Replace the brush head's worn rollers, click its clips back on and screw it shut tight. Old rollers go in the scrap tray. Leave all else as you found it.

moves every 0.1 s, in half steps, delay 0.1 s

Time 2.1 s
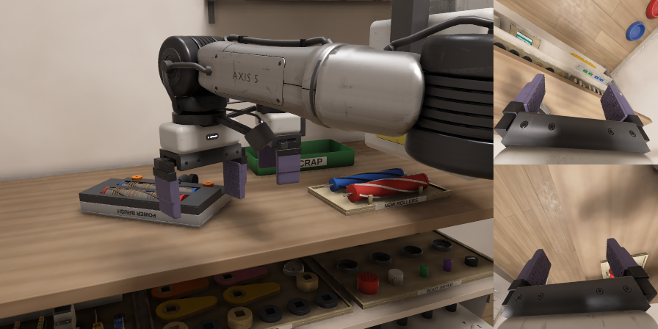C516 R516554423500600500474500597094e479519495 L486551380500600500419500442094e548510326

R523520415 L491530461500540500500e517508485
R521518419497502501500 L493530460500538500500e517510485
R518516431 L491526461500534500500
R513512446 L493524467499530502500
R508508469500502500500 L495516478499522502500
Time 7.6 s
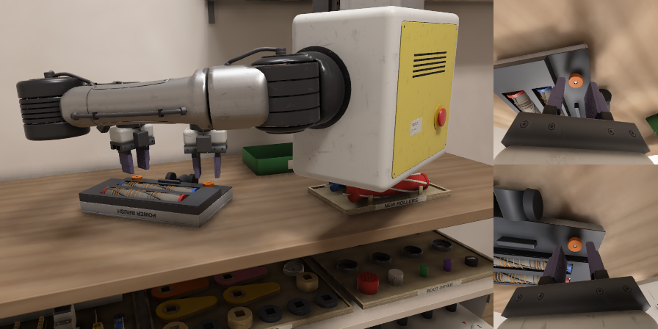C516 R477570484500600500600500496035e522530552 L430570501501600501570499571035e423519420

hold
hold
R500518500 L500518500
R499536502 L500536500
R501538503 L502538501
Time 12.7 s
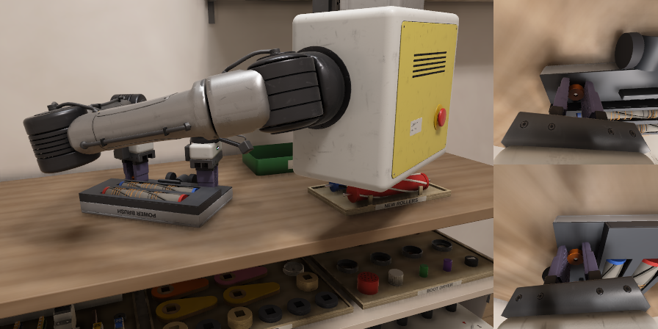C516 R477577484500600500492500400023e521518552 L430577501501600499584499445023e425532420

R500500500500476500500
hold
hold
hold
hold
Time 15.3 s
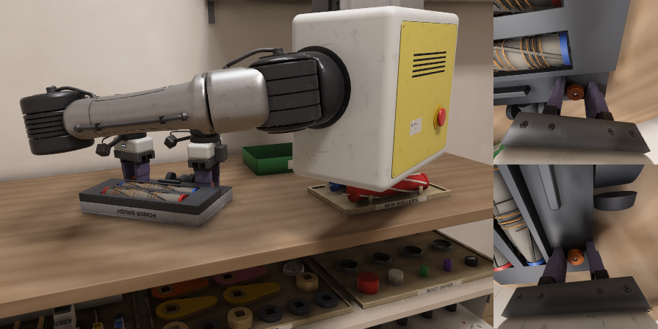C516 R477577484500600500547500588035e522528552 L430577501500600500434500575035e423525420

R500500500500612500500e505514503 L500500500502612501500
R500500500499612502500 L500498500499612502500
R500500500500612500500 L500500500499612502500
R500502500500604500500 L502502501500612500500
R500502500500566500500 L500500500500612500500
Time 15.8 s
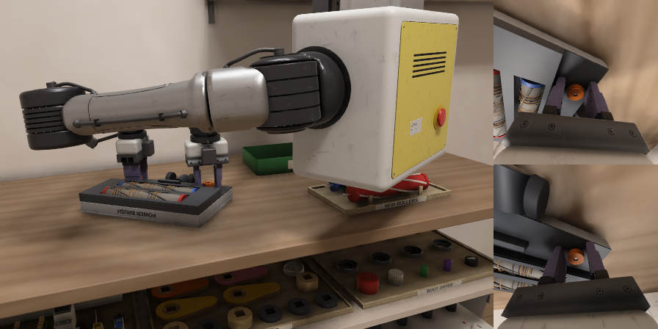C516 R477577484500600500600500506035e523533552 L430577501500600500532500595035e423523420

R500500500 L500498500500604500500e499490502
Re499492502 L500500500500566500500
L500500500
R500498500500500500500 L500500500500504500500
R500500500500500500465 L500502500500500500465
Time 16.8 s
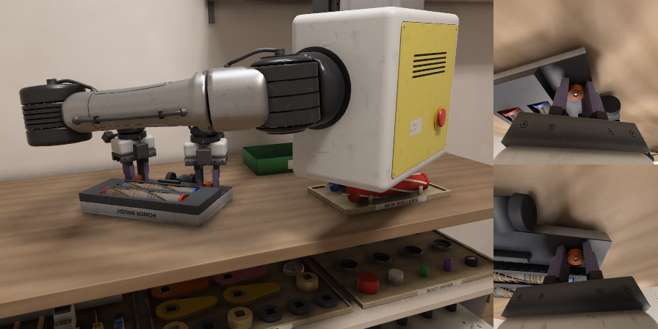C516 R477577484500600500600500496025e523533552 L430577501500600500574500568025e423522420

hold
hold
L500500500500454500500
R500500500500492500500 L500498500500408500500
R500500500500454500500 L500498500500390500500
R500500500500414500500 L500500500500388500500
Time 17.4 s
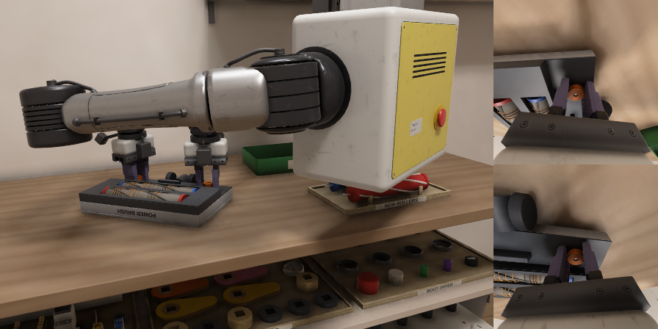C516 R477577484500600500600500498025e523533552 L430577501500600500548500588025e423523420

R500500500500392500500 L500500500500388500500e500500500
R500500500500388500500 L500498500500388500500
R500500500500388500500 L500498500501388498500
R500500500500388500500e496478500 L500498500501388498500
R500500500500388500500 L500498500500388500500
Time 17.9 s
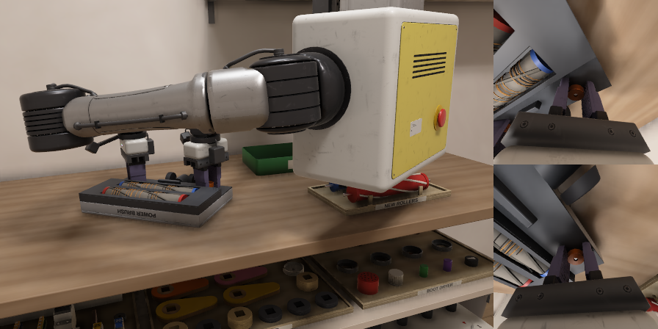C516 R477577484500600500553500585025e522528552 L430577501500600500440500580025e423525420

R500500500500388500500 L500500500500388500500
R500500500500388500500 L500500500500388500500e500500500
R500500500500388500500 L500498500500388500500
R500500500500388500500 L500498500500388500500
R502500501500388500500 L500498500500388500500
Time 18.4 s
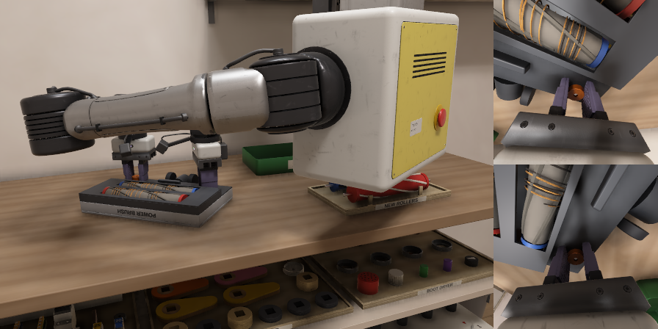C516 R477577484500600500454500589025e522525552 L430577501499600500401499490025e424526420

R500500500500388500500e499482502 L500500500500388500500
R500500500500388500500 L500500500500388500500
R500500500500388500500 L500500500500388500500e501502503
R500500500500388500500 L500500500500388500500
R499500502500388500500 L500498500500388500500
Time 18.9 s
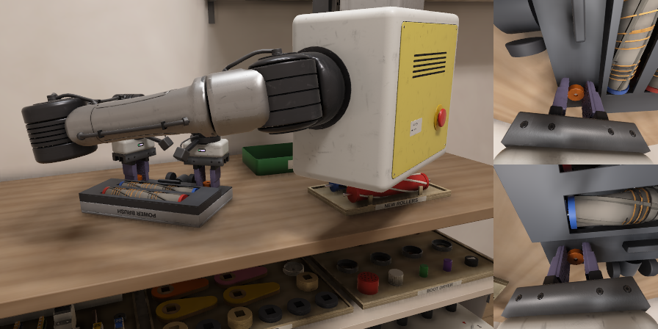C516 R477577484500600500400500506025e521521552 L430577501500600499458499409025e424528420

R499500502500388500500 L500498500500388500500
R499500502500388500500 L500500500500388500500e501506498
R499500502500388500500 L500500500500388500500
R499500502500388500500 L500500500500388500500
R499500502500388500500e498486499 L500500500500396500500e500508496
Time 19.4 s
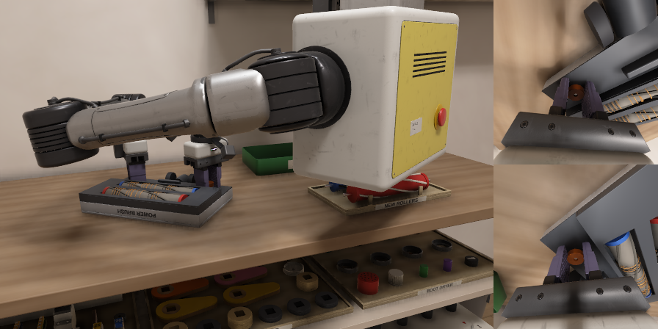C516 R477577484500600500444500417025e521520552 L430577501500600499557499418025e424531420

R499500502500388500500 L500500500500434500500
R499500502502396501510 L500500500500474500510
R500500500502434501500
hold
hold
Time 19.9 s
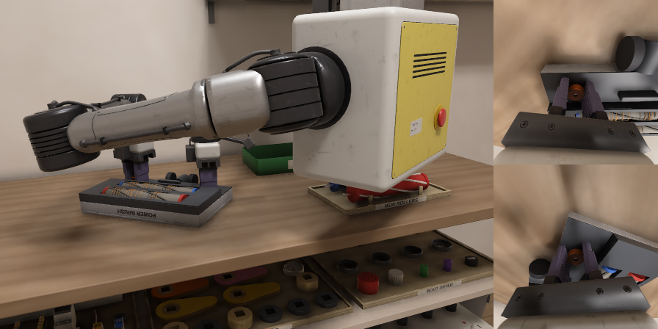C516 R477577484500600500521500402031e521518552 L430577501501600499585499447032e424531420

R500500500500500500500
hold
hold
R500500500500546500500
R500500500500592500500 L500498500500508500500
R500500500500610500500e500502500 L500500500500546500500
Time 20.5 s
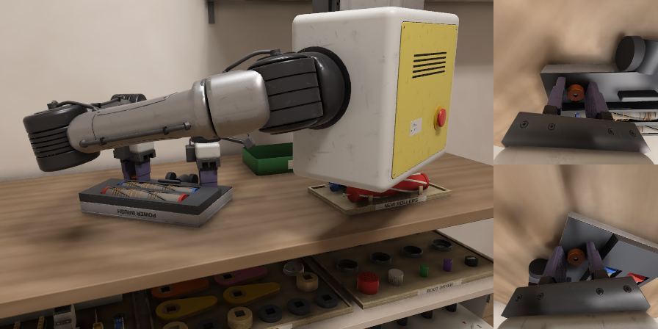C516 R477577484500600500499500400035e521519552 L430577501501600499584499446035e424531420

R500500500500612500500 L500500500500588500500
R500500500500612500500 L498500499500608500500
R500500500500612500500 L498500499500612500500e497484501
R500500500500612500500 L500500500500612500500
R498500499500612500500e500504500 L500498500500612500500
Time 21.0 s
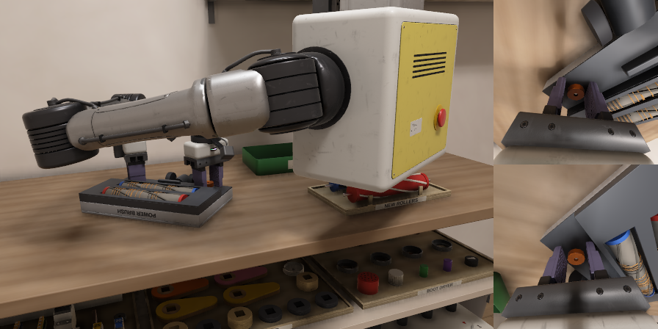C516 R477577484500600500420500441035e521520552 L430577501500600499526499404035e424529420

R500500500500612500500 L502500501500612500500
R500500500500612500500 L500500500500612500500
R500500500498612499500 L500500500500612500500
R500500500498612499500 L500500500500612500500e498488499
R500500500500612500500 L500500500500612500500
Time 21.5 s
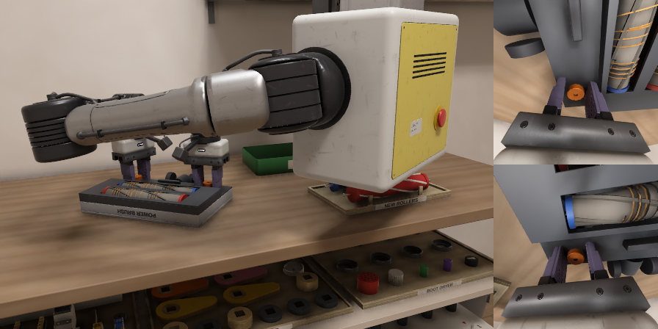C516 R477577484500600500408500539035e522523552 L430577501500600499430499428035e424528420

R500500500500612500500e502506501 L500500500500612500500
R500500500500612500500 L500502500500612500500
R500500500500612500500 L500500500500612500500
R500500500500612500500 L500500500500612500500e499490502
R500500500500612500500 L500500500500612500500
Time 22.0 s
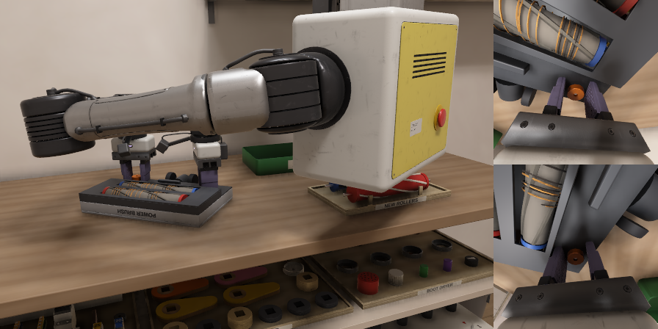C516 R477577484500600500497500600035e522526552 L430577501500600500406500534035e423525420

R500500500500612500500 L499498502502612501500
R500500500500612500500e501512498 L500500500502610501500
R500500500500612500500 L500500500500610500500
R500502500500612500500 L500500500499612502500e500490504
R500500500500612500500 L500500500499612502500
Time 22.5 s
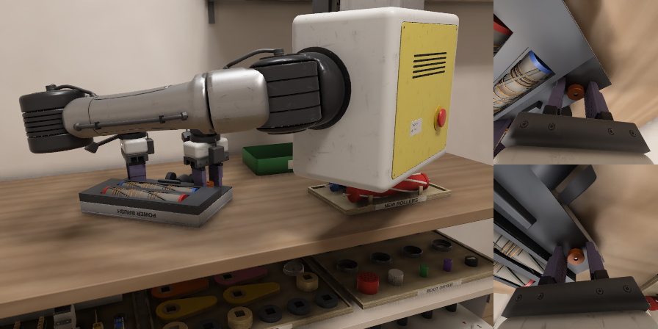C516 R477577484500600500585500553035e523531552 L430577501500600501480500598035e423524420

R500500500500604500500e503512499 L500500500500612500500
R500500500500564500500 L500500500500612500500
R500500500500524500500 L500500500500604500500
L502500501500566500500
L502500501500524500500
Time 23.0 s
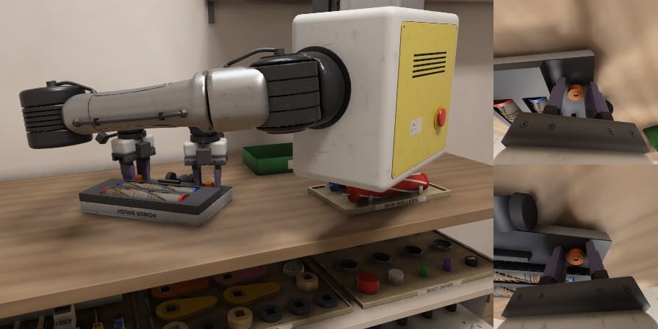C516 R477577484500600500600500495035e523532552 L430577501500600500570500571035e423523420

L500500500
R500500500500500500465 L498500499500500500465
hold
hold
hold
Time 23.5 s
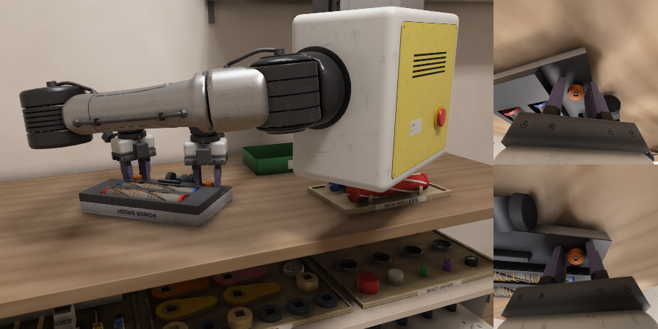C516 R477577484500600500600500495035e523532552 L430577501500600500574500568035e423523420

hold
hold
hold
hold
L500500500500454500500e499496497
R500500500500492500500 L500500500500408500500
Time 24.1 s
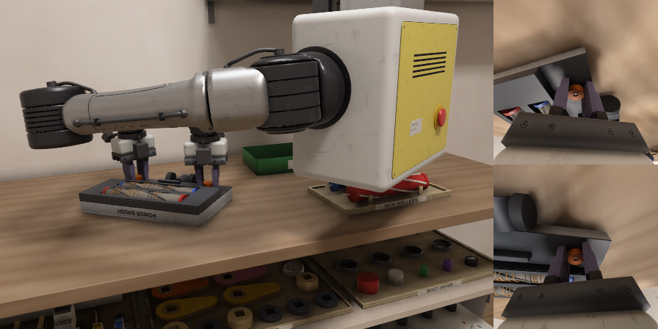C516 R477577484500600500600500495025e523532552 L430577501500600500571500570024e423523420

R500500500500454500500 L500500500500390500500
R500500500500412500500 L500500500500388500500
R500500500500392500500 L500500500500388500500e500502500
R500500500500388500500 L500500500500388500500
R500500500500388500500 L500500500500388500500
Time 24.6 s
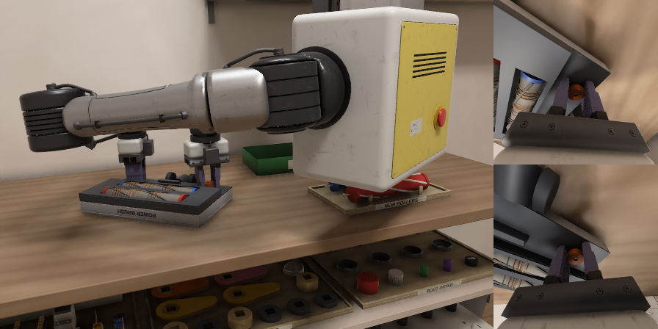C516 R477577484500600500588500547025e523530552 L430577501500600500488500599024e423524420

R500500500500388500500e497480501 L500500500500388500500e500504500
R500500500500388500500 L500500500500388500500
R500500500500388500500 L500500500500388500500
R500500500500388500500 L500500500500388500500e501504503
R500500500500388500500 L500500500500388500500
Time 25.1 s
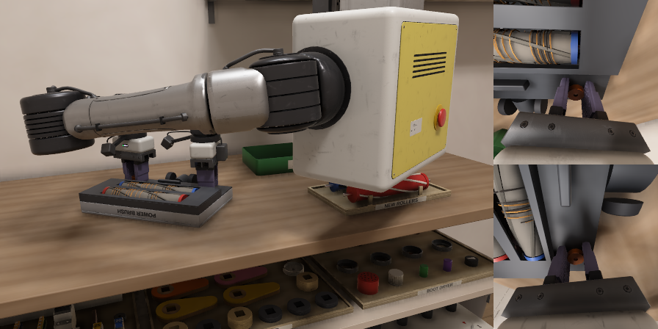C516 R477577484500600500494500600025e522526552 L430577501499600500405499530024e424525420

R500500500500388500500 L500500500500388500500
R500500500500388500500e499482502 L500500500500388500500
R500500500500388500500 L500500500500388500500
R500500500500388500500 L500500500500388500500e501502503
R500500500500388500500 L500500500500388500500
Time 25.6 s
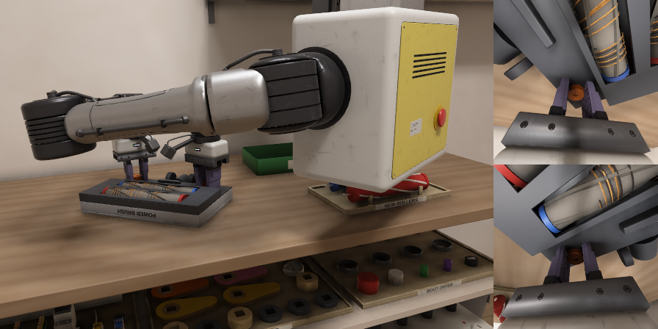C516 R477577484500600500411500546025e521522552 L430577501500600499425499433024e424527420

R500500500500388500500 L500500500500388500500
R500500500500388500500 L500500500500388500500
R500500500500388500500e498486499 L500500500500388500500e501506498
R500500500500388500500 L500500500500388500500
R500500500500388500500 L500500500500388500500
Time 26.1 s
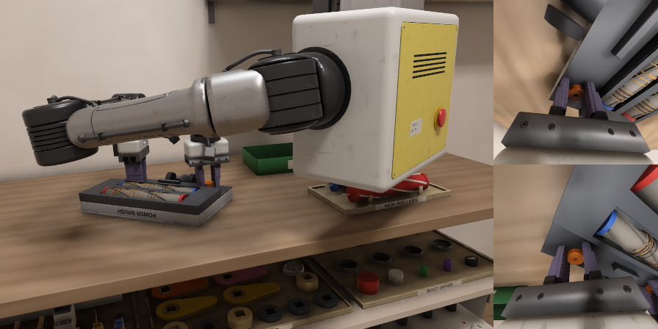C516 R477577484500600500415500447025e521519552 L430577501500600499519499402024e424529420

R500500500500388500500 L500500500500388500500e500508496
R500500500500388500500 L500500500500396500500
R500500500500388500500 L498500499500434500500
R500500500500396500510e498486499 L500500500500476500510
R500500500500434500500 L500500500500496500500
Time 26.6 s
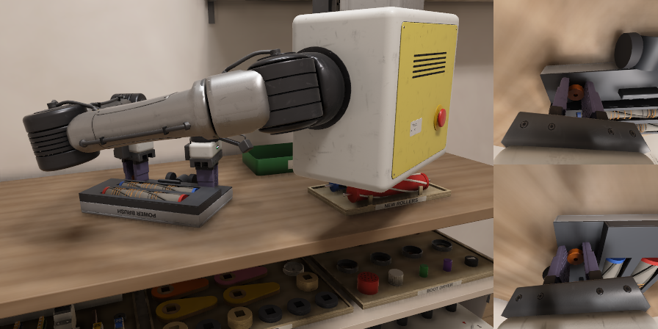C516 R477577484500600500502500400025e521517552 L430577501501600500584499446024e424531420

hold
R500500500500496500500
hold
hold
hold
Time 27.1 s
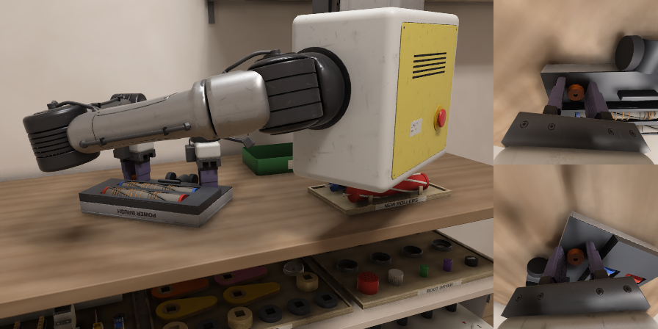C516 R477577484500600500522500402035e521517552 L430577501501600500585499447034e424531420

hold
R500500500500546500500
R500500500500592500500 L500500500500508500500
R500500500500610500500 L500500500500546500500
R500500500500612500500 L500500500500586500500e498488499
R500500500500612500500 L500500500500608500500
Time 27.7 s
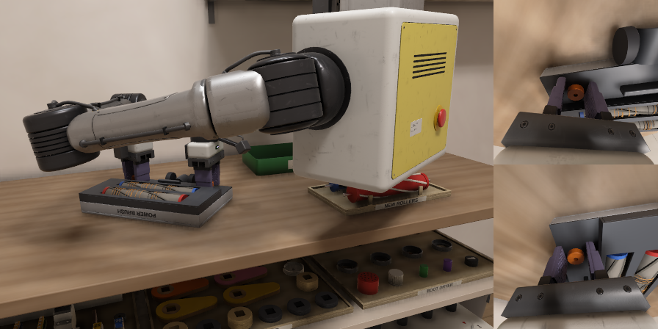C516 R477577484500600500459500409035e521518552 L430577501501600499570499429034e424531420

R500500500500612500500 L498500499500612500500
R500502500500612500500 L500500500500612500500
R500500500500612500500e498504499 L500498500500612500500e498486499
R500500500500612500500 L500500500500612500500
R500500500500612500500 L500500500500612500500
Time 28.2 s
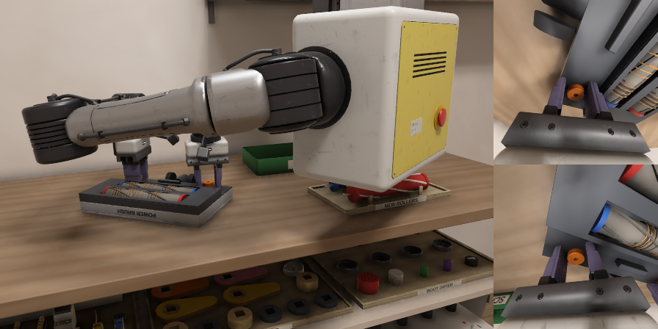C516 R477577484500600500400500499035e521521552 L430577501500600499465499406034e424528420

R500502500501612498500 L500500500500612500500
R500500500501612498500e500506500 L500500500500612500500e498488499
R500498500500612500500 L500500500500612500500
R500500500500612500500 L499498502502612501500
R500500500500612500500 L500500500500612500500
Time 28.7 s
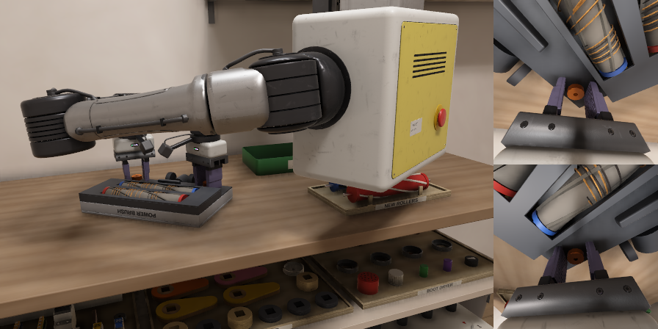C516 R477577484500600500448500586035e522524552 L430577502499600500402499483034e424526420

R500500500500612500500 L501502498500610500500e498490499
R500500500500612500500 L500502500500610500500
R500500500500612500500e502506501 L499498502500612500500
R500500500500612500500 L500498500500612500500
R500500500500610500500 L500500500502612501500
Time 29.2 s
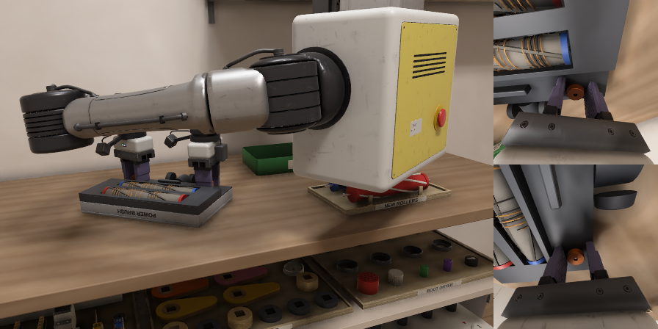C516 R477577484500600500547500588035e522527552 L430577501500600500434500576034e423524420

R500502500500612500500 L500502500502612501500e499490502
R500500500500612500500 L500500500499612502500
R500500500500612500500 L500498500499612502500
R500500500500604500500 L500500500500612500500
R500500500500566500500e499504497 L500502500500612500500
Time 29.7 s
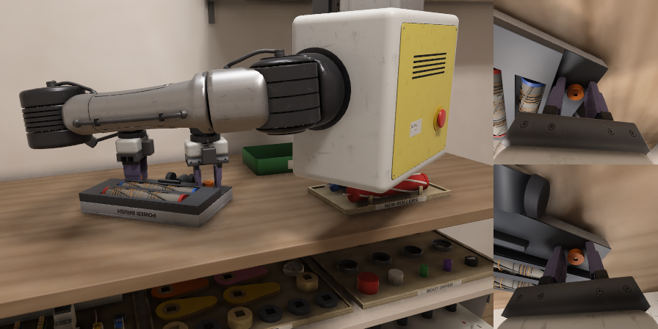C516 R477577484500600500600500506035e523532552 L430577501500600500532500595034e423523420

R500500500500524500500 L500500500500604500500
L502498501500566500500
L500500500500524500500
hold
R501500498500500500466 L500500500500500500466
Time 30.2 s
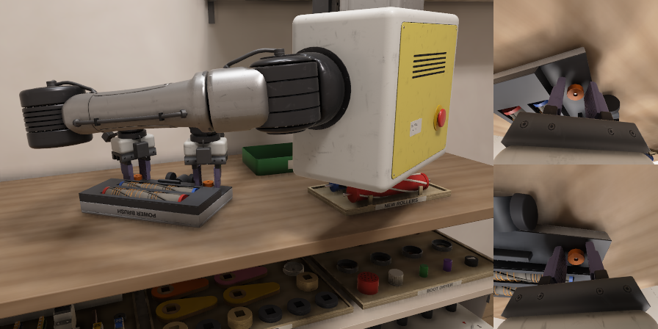C516 R477577484500600500600500496035e523532552 L430577501500600500573500568034e423523420

R500500500 L500500500
hold
hold
hold
hold
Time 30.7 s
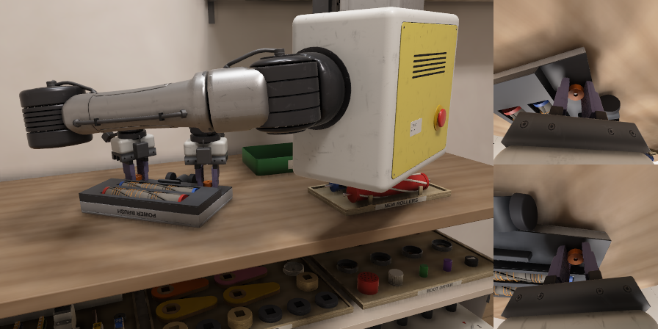C516 R477577484500600500600500496023e523532552 L430577501500600500574500568023e423523420

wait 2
L500500500500454500500e499496497
R500500500500492500500 L500500500500408500500
R500500500500454500500 L500500500500390500500
R500500500500412500500 L500500500500388500500
R500500500500392500500 L500500500500388500500e500502500
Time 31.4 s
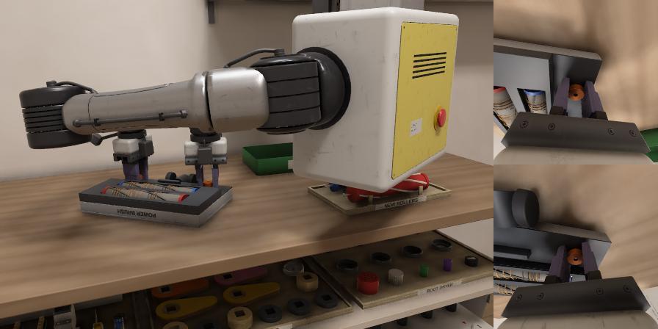C516 R477577484500600500598500518023e523531552 L430577501500600500519500598023e423524420

R500500500500388500500 L500500500500388500500
R500500500500388500500 L500500500500388500500
R500500500500388500500e497480501 L500500500500388500500e500502500
R500500500500388500500 L500500500500388500500
R500500500500388500500 L500500500500388500500
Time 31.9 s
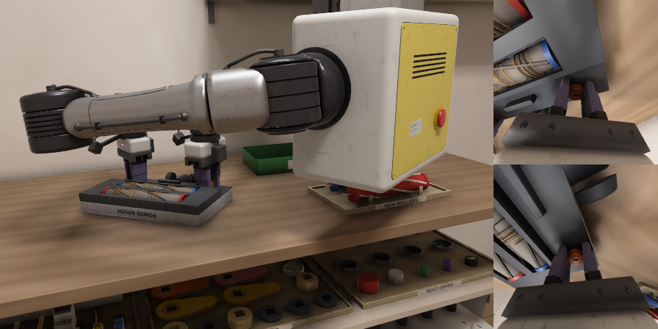C516 R477577484500600500535500594023e522526552 L430577501499600500425500566023e423524420

R500500500500388500500 L500500500500388500500
R502500501500388500500 L500500500500388500500e501504503
R502500501500388500500e499482502 L500500500500388500500
R502500501500388500500 L500500500500388500500
R502500501500388500500 L500500500500388500500
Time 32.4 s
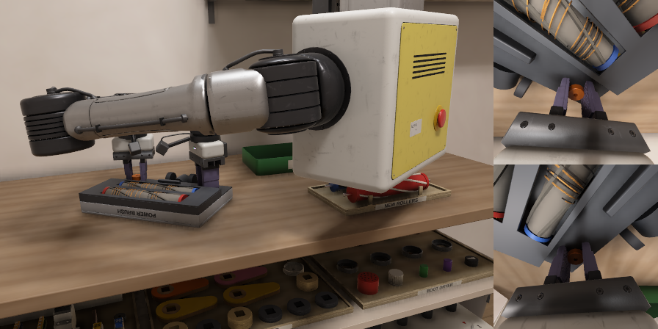C516 R477577484500600500437500578023e521523552 L430577501499600499405499469023e424526420

R502500501500388500500 L500500500500388500500
R502500501500388500500 L500500500500388500500e500502500
R499500502500388500500 L500500500500386500500
R499500502500388500500e498488499 L500500500500388500500
R499500502500388500500 L500500500500388500500
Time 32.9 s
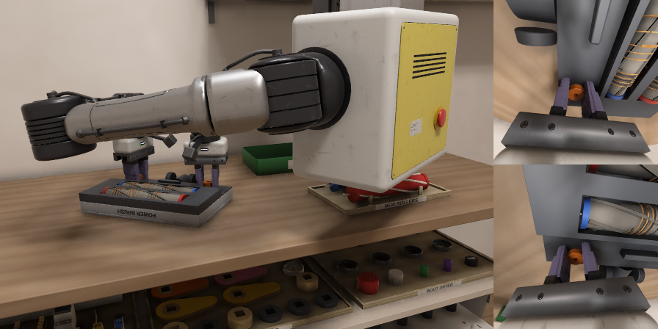C516 R477577484500600500401500485023e521520552 L430577501500600499479499402023e424528420

R499500502500388500500 L500500500501388498500
R499500502500388500500 L500500500501388498500
R499500502500388500500e498488499 L500500500500388500500e500502500
R499500502500388500500 L500500500500396500500
R500500500500388500500 L500500500500434500500
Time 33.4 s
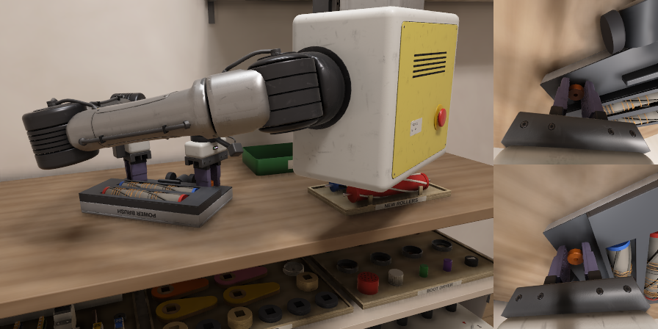C516 R477577484500600500462500407023e521518552 L430577501501600500573499431023e424530420

R500500500500396500500 L500500500500476500500
R500498500500434500500 L500496500
R500494500 L500494500
hold
L500498500
